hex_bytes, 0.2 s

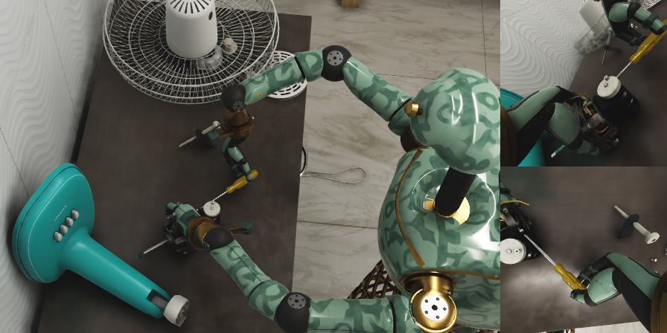R 36 1564 885, 43 61 -67, -40 79 47, 12, tips 12 26 105, 17 50 106, 3 51 105. L -87 1567 762, -12 99 12, 61 17 -78, 71, tips 4 1 103, 19 -84 106, 4 -81 105. Camera 1615, 3 86 50, 100 -3 0

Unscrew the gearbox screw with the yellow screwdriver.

80281280598880F81FFFF8008008008008008008008008008008008008008008004E8800800800800800800800800800
